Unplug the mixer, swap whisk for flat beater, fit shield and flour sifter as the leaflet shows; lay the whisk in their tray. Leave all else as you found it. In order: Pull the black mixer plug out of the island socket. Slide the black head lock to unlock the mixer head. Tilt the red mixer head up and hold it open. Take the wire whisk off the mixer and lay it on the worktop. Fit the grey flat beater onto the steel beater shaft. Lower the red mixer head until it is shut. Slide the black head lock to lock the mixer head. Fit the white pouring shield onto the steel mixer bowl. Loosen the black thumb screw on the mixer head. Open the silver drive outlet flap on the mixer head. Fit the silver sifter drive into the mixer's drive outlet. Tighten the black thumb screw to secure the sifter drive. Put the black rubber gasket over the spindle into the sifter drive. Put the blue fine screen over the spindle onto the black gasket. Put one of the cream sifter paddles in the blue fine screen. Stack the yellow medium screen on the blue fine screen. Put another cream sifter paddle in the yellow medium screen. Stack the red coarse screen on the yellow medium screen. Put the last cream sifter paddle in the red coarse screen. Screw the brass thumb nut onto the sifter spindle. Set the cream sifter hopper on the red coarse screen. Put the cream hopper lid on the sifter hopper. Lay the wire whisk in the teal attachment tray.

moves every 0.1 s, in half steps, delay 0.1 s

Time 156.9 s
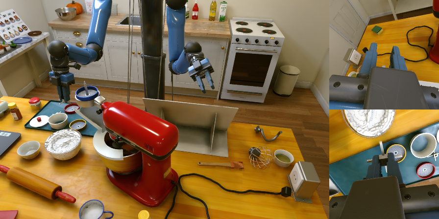C537 R387647461492598484407499536015e402623543 L544622444521534408416554500028e518652559

R537400420498512501500
R540396428500512500500
R552396440502512499500
R564396452505512496500
R582404468510512493500
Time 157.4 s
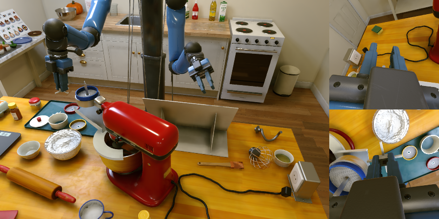C537 R401619443491599487412498547015e408592524 L544622444521534408416554500028e518652559

R603422485513510490500
R599454502514510487500
R573488511514512487500
R541508513511510491500
R514508507
